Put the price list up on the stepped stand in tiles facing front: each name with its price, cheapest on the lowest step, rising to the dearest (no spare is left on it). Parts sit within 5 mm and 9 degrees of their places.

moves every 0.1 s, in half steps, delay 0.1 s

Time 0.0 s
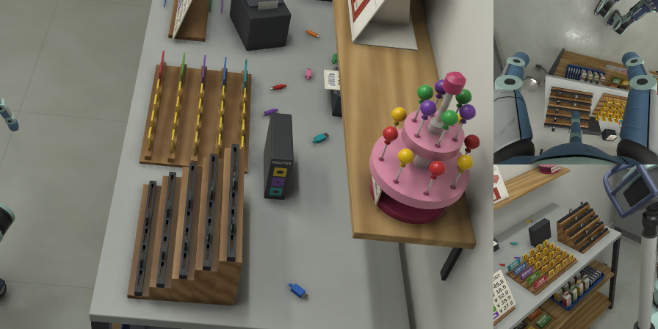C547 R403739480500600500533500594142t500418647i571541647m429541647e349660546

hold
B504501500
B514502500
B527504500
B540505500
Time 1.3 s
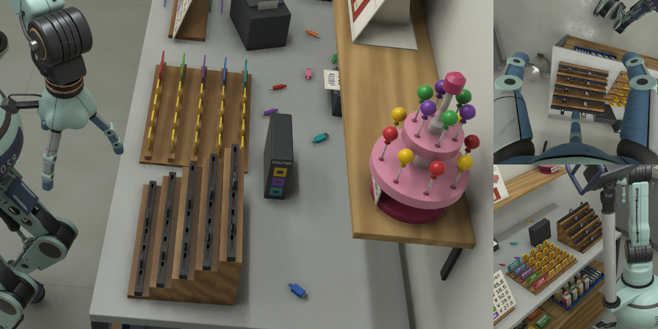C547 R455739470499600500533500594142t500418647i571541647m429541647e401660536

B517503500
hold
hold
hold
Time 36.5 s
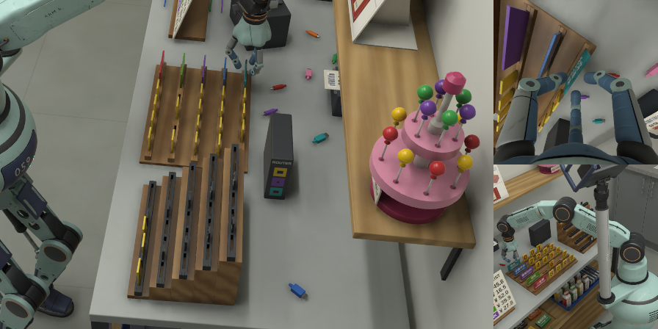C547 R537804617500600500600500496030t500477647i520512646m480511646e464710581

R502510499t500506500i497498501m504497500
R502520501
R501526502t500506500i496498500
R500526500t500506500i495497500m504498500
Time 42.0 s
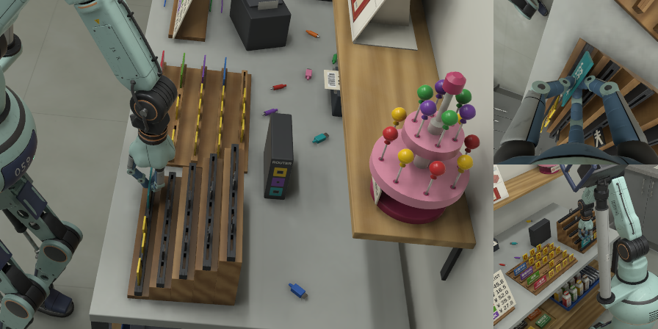C547 R482806513499600500600501497000t500491646i506505645m496505645e436674531

R500518500
R500518500
R501514502
R499510504i472482474
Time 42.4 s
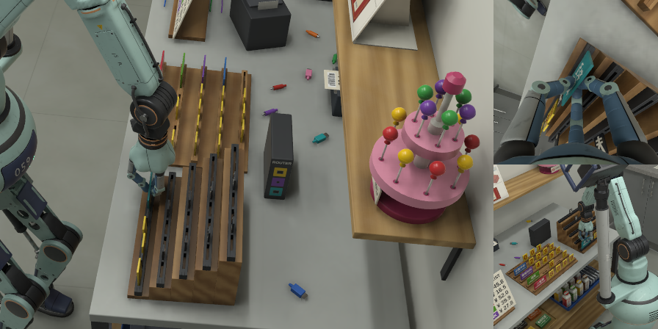C547 R482809512499600500600501497000t500491646i505505644m496505645e438675530

hold
hold
hold
R500498500t500514492i484490489m516489488
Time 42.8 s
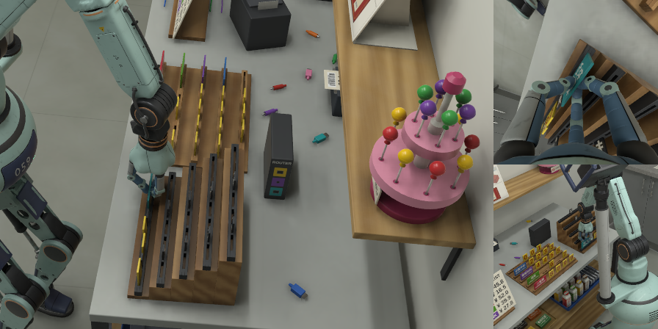C547 R482810513499600500600501497000t500491646i506505644m496505645e438675530

Rt500499500i499500500m501500500
R500498500t500498500i502501500m498501500
Rt500496500i503502500m497502500
R500498500t500491500i509505500m489505500
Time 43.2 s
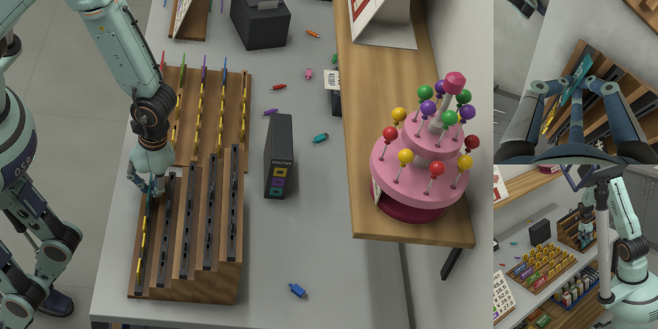C547 R482810513499600500600501497005t500488646i508506645m493506646e438675530

R500494500t500487500i510505501m488505500
R500478500t500491500i510504501m489504500
R500462506
R498456538
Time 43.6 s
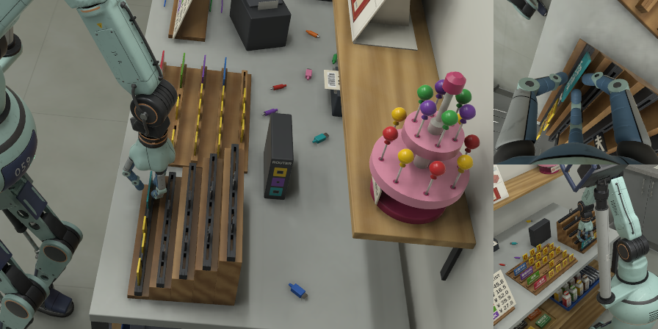C547 R482805514499600500600501497028t500477646i518511646m482511646e435673531

R497464576
R498478601
R496488609502500499500
R496494609
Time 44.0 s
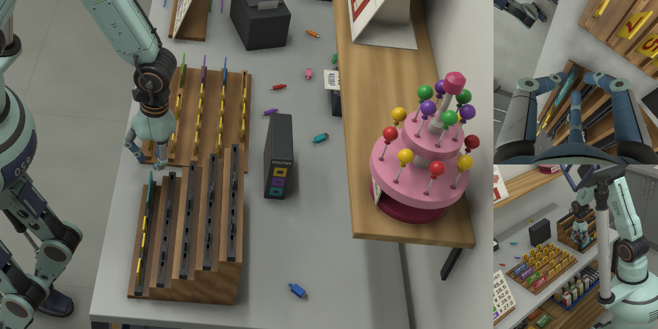C547 R482800533499600500600501496029t500477646i519511646m481511646e430669540

R496496609
R497494611502502499500
R497494611
R497496611
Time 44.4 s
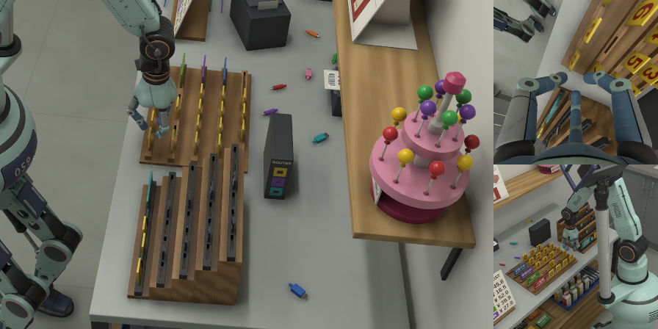C547 R481799557500600500600500496029t500477646i519511646m481511646e429667548

R497496611
R498502607502500499500
R497510599
R498522565
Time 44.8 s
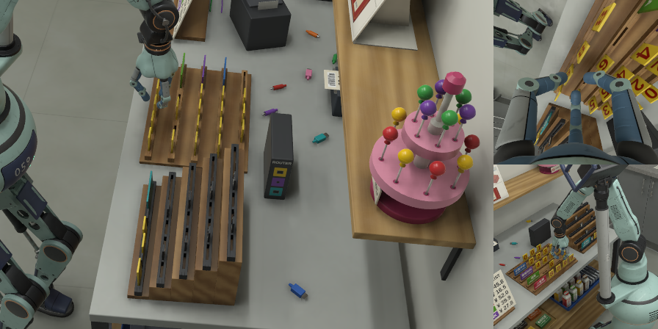C547 R480799579500600499600500496029t500477646i519511646m481511646e431669557

R499528532
R501524510
R501512504
R501506502
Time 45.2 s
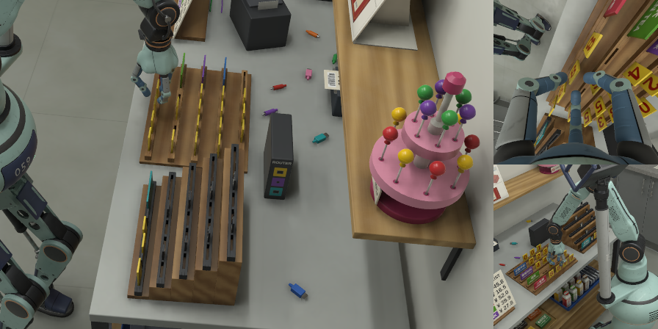C547 R480804583500600500600500496029t500477646i519511646m481511646e434671560

hold
hold
hold
R499510498t500504500i497498500m503498500
R499522498
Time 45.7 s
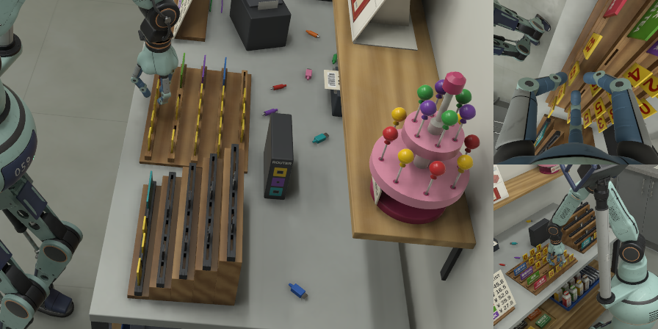C547 R480804583500600500600500496029t500477646i519511646m481511646e435672560

R499526498t500504500i497498500
R500526500t500504500i496498500m503498500
R500522500t500504500m503498500
R500514500t500504500i496498500
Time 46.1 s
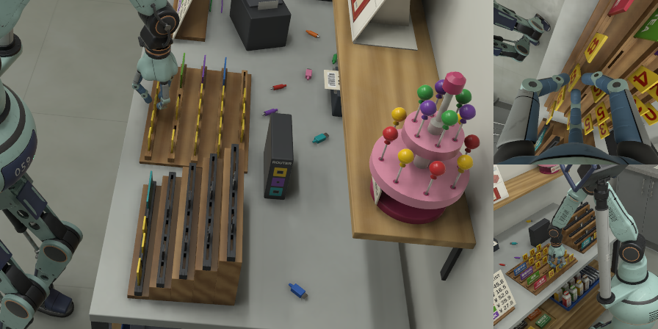C547 R480810583500600500600500496020t500482646i515509646m484509646e439674561

Rt500504500i496498500m503498500
Rt500504500i496498500m503498500
R500500500t500504500i496498500m503498500
Rt500504500i496498500m503498500
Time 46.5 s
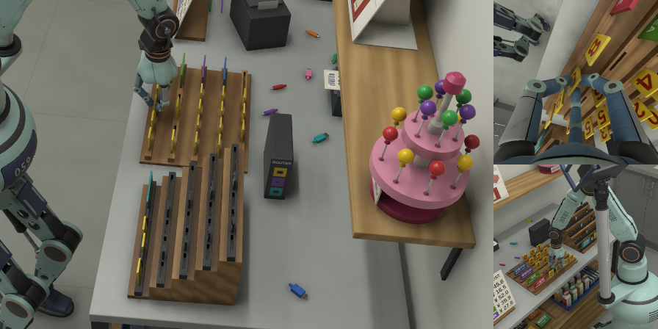C547 R480811583500600500600500496011t500487646i511507646m488507646e439675561

Rt500504500i496497500m504498500
Rt500499500i500499500
Rm504497500
R500500500m504497500
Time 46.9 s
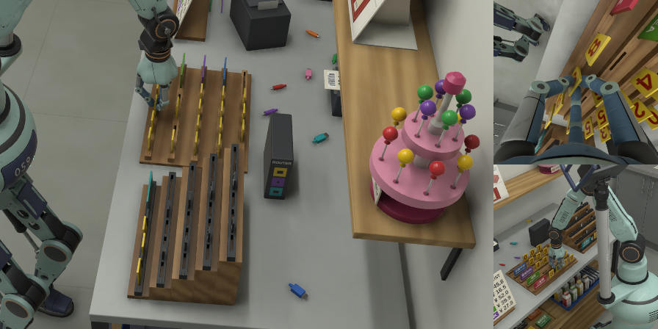C547 R480811583500600500600500496007t500488647i509506647m490506647e439675561

R500494500m504497500
R500478500t500506497i493496496m506496496
R499458498t500517491i480489487m518489486
R501434487t500526484i471483476m527484475
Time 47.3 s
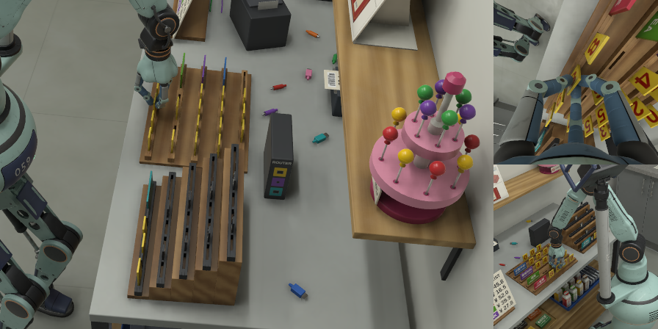C547 R480807583500600500600500496003t500488646i508505646m494504646e436672560

R501418475t500527482i470482472m529482472
R505416451i471483473
R508428427t500525483
R511446409
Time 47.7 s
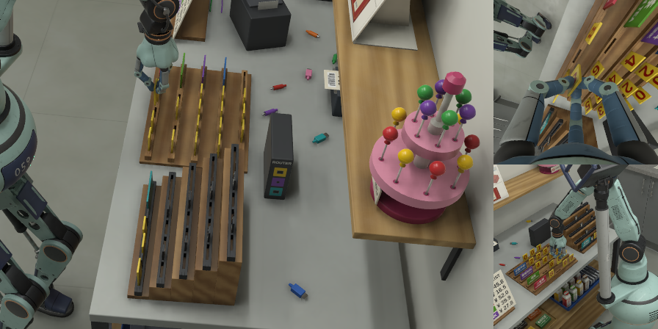C547 R481791575500600501600500496000t500490645i505504644m495504645e423665552

R510464399498498501500m529482472
R511480395
R512488390
R513496392
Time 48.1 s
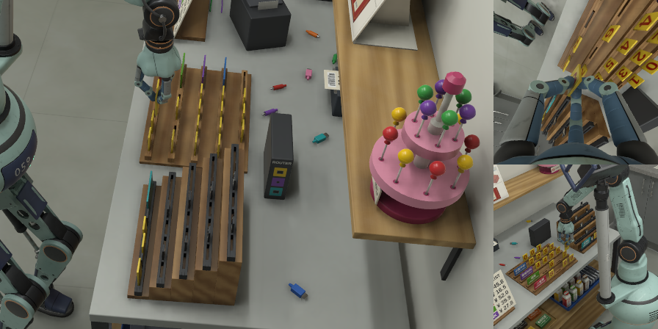C547 R483784554500600501600500497000t500490645i505504644m495504645e419663546

R512502390
R510504391
R511504393
R511504393
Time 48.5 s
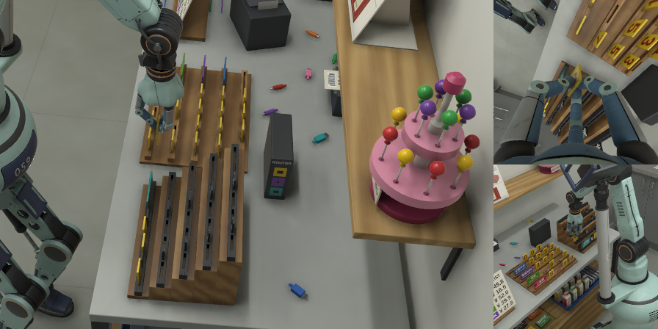C547 R485783530500600501600500496000t500490645i505504644m495504645e421665540

R513504392
R513506392
R512504390
R512504388
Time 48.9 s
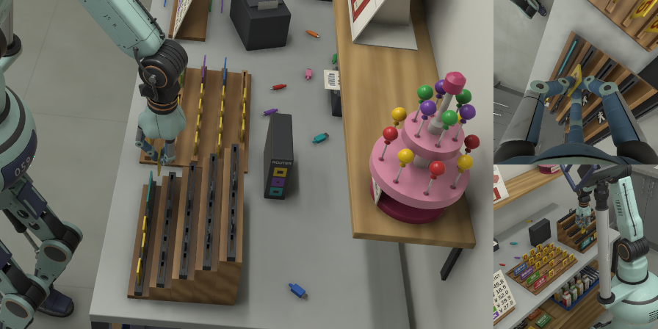C547 R488784507500600501600500496000t500490645i505504644m495504645e426668532

R510504391
R511504393
R511504393498498501500
R511506395
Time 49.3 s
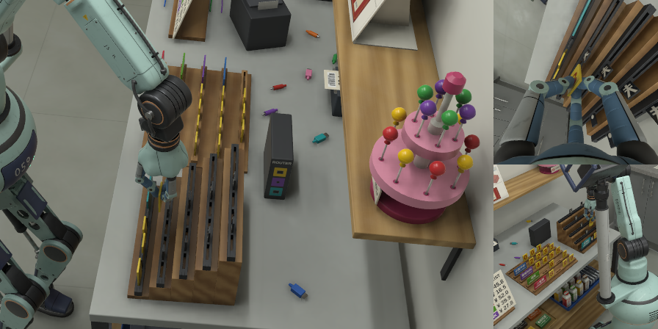C547 R490785483500600501600500497000t500490645i505504644m495504645e432674522

R509510395
R508528412
R508546433
R505544465
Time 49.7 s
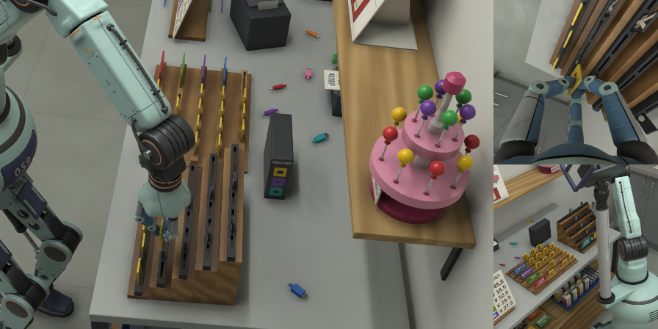C547 R492789463500600501600501497000t500490645i505504644m495504645e438683510

R501532489
R500518500
R501512502
R500506500
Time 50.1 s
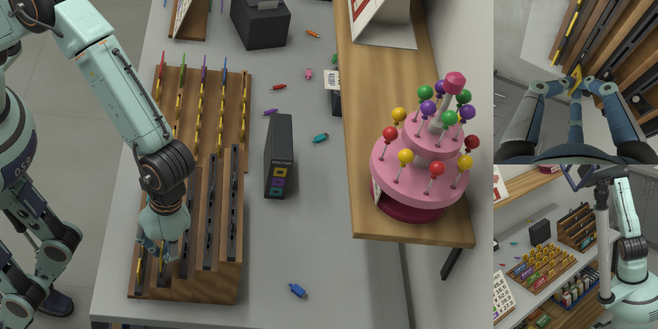C547 R493795460500600501600500497000t500490645i505504644m495504645e439685508

hold
R500500500
hold
hold
R502504501500496500500
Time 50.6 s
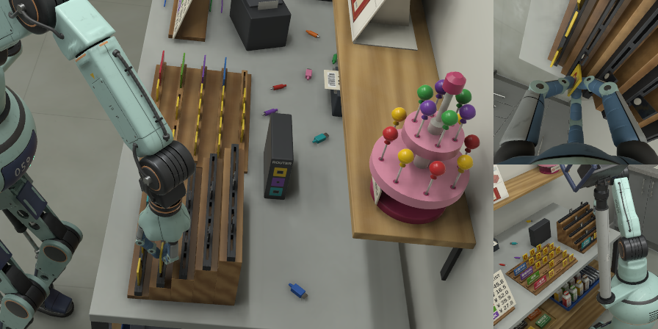C547 R493796460500600501600500497000t500490645i505504644m495504645e439685508

R502510501501494502500
R502514501
R501514502500498500500
R500516500
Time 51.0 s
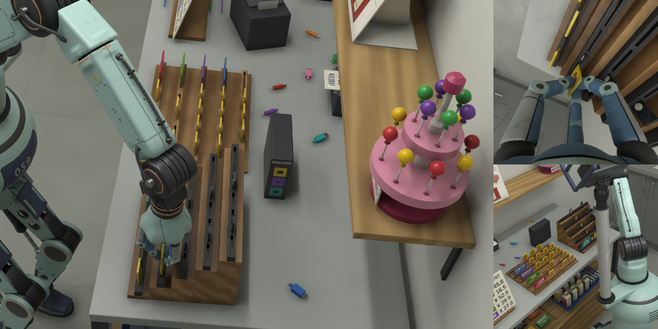C547 R493798460499600501600501500000t500490645i505504644m495504645e440687508

R500518500
R500516500
R500512500
hold
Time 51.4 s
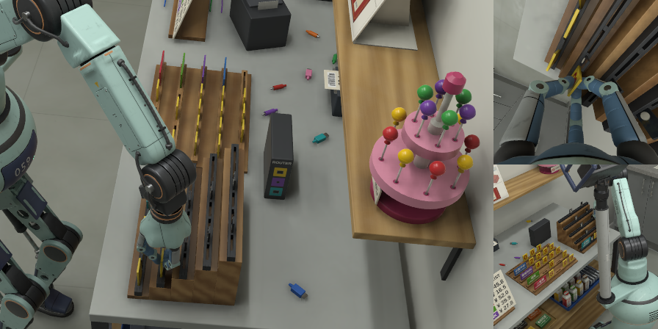C547 R493802460499600501600501501000t500490645i505504644m495504645e441688507

hold
hold
Rt500513493i484490489m516490488
R500498500t500499500i499500500m501500500
Rt500498500i502501500m498501500
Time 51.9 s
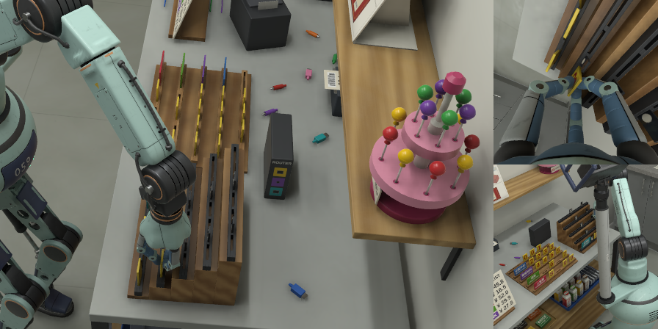C547 R493802460499600501600501501000t500490646i505504645m495504645e441688507

Rt500496500i503502500m497502500
Rt500490500i510505500m489506500
R500494500t500487500i511505501m488506501
R500476500t500492500i510505501
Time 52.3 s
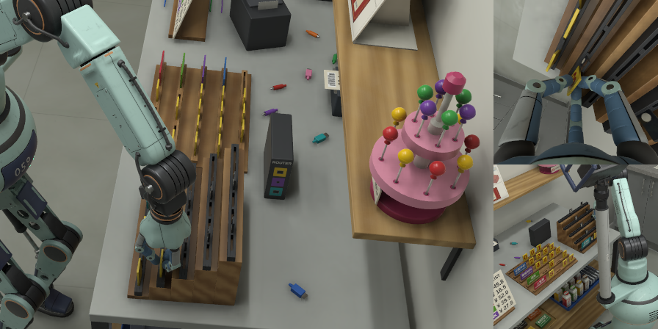C547 R493801460499600501600501501014t500482646i511507645m489507646e441688507

R500458506t500498500i506503501
R501448531m497501500
R499448563500502500500i502501501
R501470589
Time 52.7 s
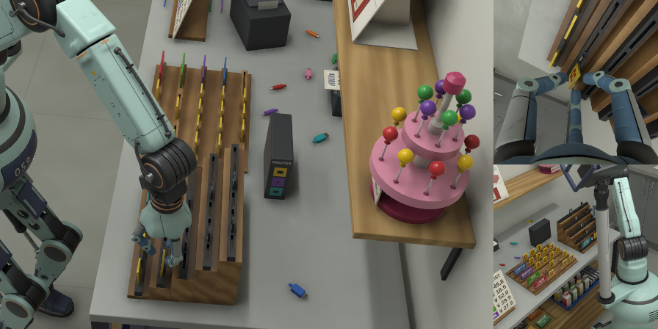C547 R493792465499600501600501500029t500477646i519511646m481511647e437681513

R499496604
R500510608
R501514610502502499500
R501514610
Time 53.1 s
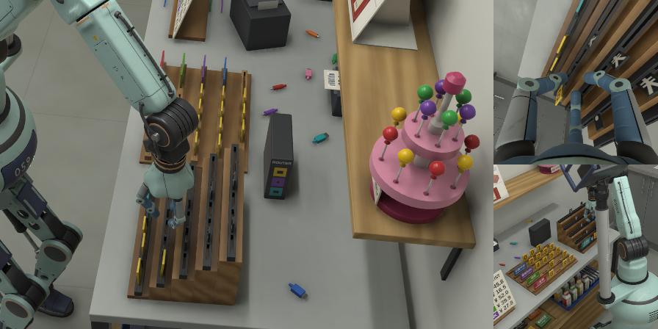C547 R493791487499600500600501499030t500477646i520512647m480511646e435675524

R500512608502502499500
R500512608
R499514611
R499514613502502499500
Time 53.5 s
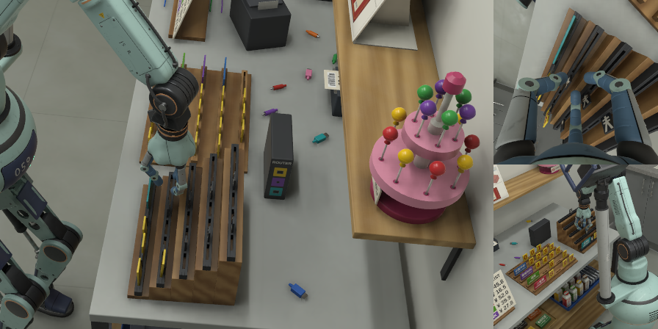C547 R493794511500600500600500498030t500477646i520512647m480511646e434672533

R501512610
R501512610
R501514610502502499500
R499516606
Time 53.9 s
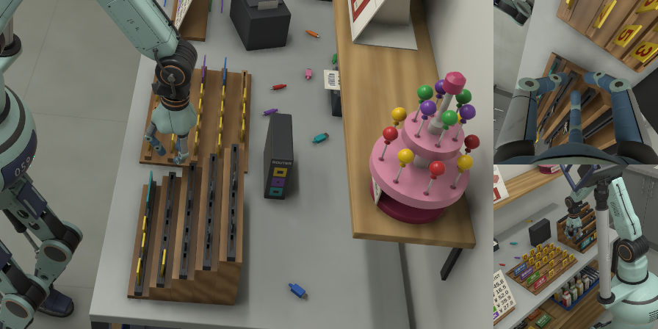C547 R493797535500600500600500497030t500477646i520512647m480511646e434671542

R500520600
R500522566
R501526531
R499520513
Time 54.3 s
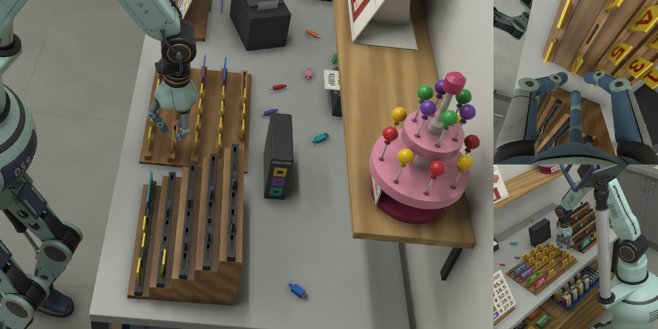C547 R493802553500600500600500496030t500477646i520512647m480511646e438673547

R500510506
R501504502500502500500
R500502500
hold
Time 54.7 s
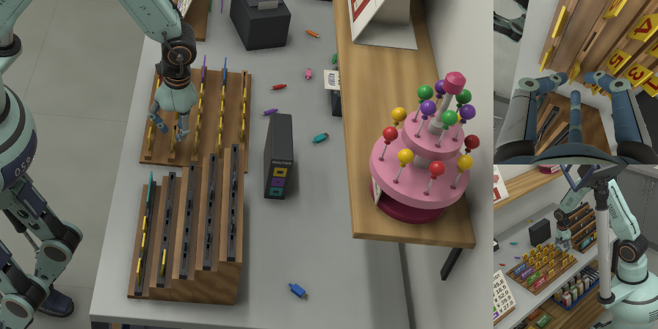C547 R493804554500600500600500495030t500477646i520512647m480511646e439674548

hold
R500510500t500504501i495497500m504498500
R498522501
R500528500t500504500m504498500
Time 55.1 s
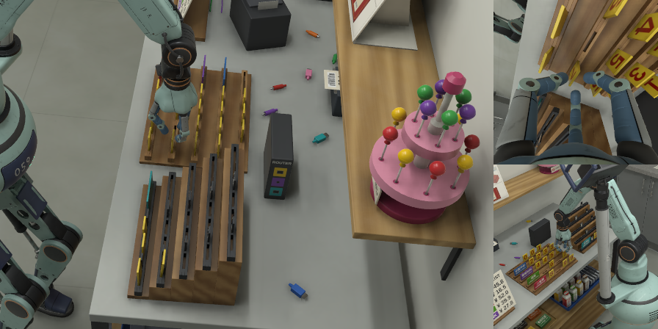C547 R493806554500600500600500495024t500480647i517510647m482510647e440675548

R500526500t500506500i495497500m504498500
R500520500t500506500i495497500m504498500
R500514500t500505500i495497500m504498500
Rt500506500i495497500m504497500
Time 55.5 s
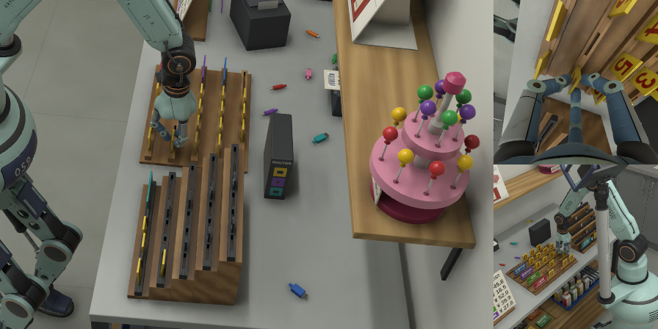C547 R493811554500600501600500495013t500486647i512507647m487508647e443677548

Rt500506500i495497500m504497500
Ri495497499m504497500
Rt500500499i499499499m505497500
Rm506497499
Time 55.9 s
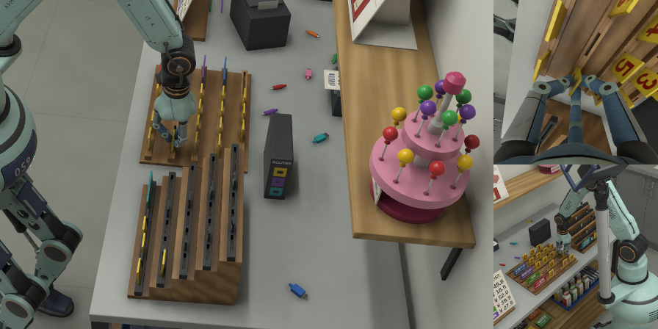C547 R493811554500600501600500495006t500489648i508506648m490506648e443677548

R500500500m506496499
R500494500t500509497i492494496m507495496
R500478500t500520490i479487485m517489486
R499460498t500528482i469481473m527483474
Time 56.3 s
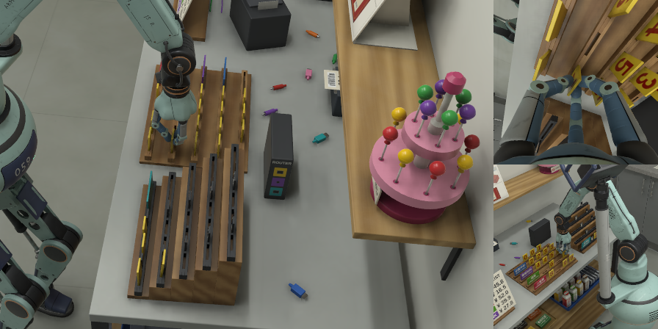C547 R493809554500600500600500495001t500490647i506505646m494505647e442676548

R501438481t500529480i469480471m530481471
R501426460501500502500m529481472
R500432434t500527481i470481471m530481471
R500450413500498500500
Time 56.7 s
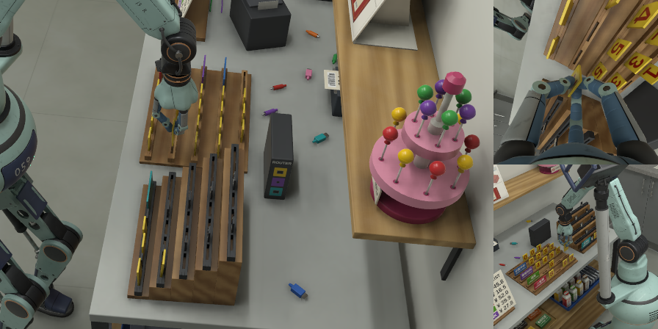C547 R493795546500600501600500495000t500491646i505505645m495504646e433670544

R502464399
R501476396
R501482396499498502500
R501482394
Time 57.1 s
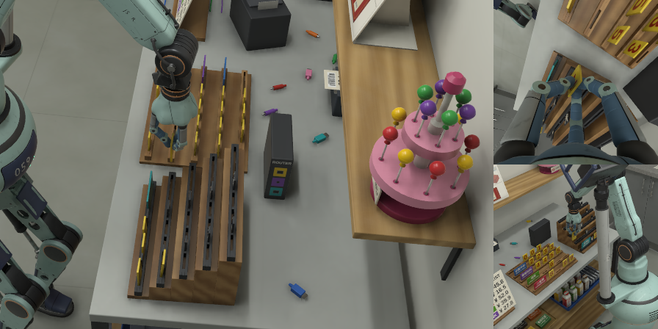C547 R493788523500600502600501497000t500491646i505505645m495505646e430669537

R501482396
R501482394
R501482394
R501486396498498501500
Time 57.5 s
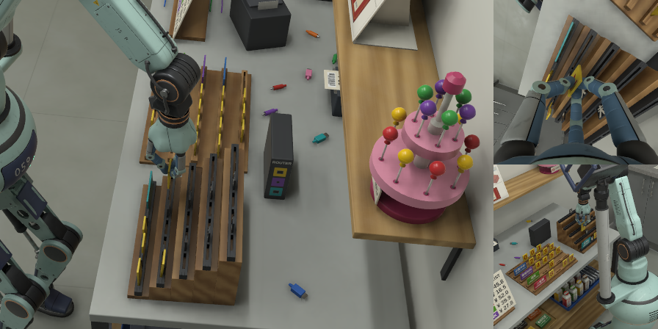C547 R493784501499600502600501497000t500491646i505505645m495505646e430671530

R499496396
R500508398
R501534416
R500554444
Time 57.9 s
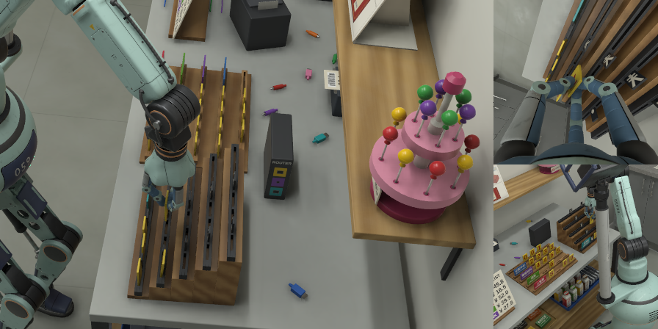C547 R493787480499600502600501498000t500491646i505505645m495505646e434676520

R500552473
R500536494
R500520500
R500510500
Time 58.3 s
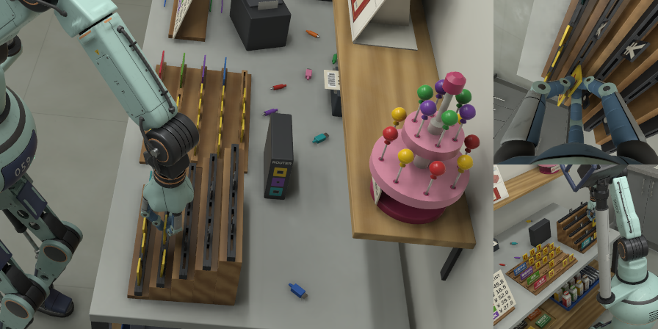C547 R493795476499600501600501498000t500491646i505505645m495505646e438680516

R500506500
hold
hold
hold
hold
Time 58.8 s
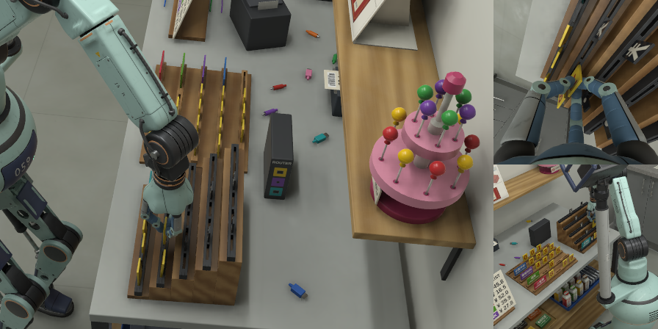C547 R493796476499600501600501498000t500491646i505505645m495505646e438680516

R501504502500496500500
R501510502
R500514500498498499500
R500514500
R500516500500500500500
